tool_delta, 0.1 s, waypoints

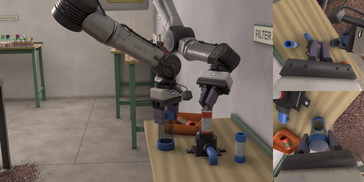R 88 342 1105, 0 100 0, -72 0 -70, 52. L 210 282 1065, -44 72 -54, -77 0 64, 12. Camera 445, 0 22 98, 100 2 0

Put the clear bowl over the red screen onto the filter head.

R499500499500500499488 L485503512500500500488
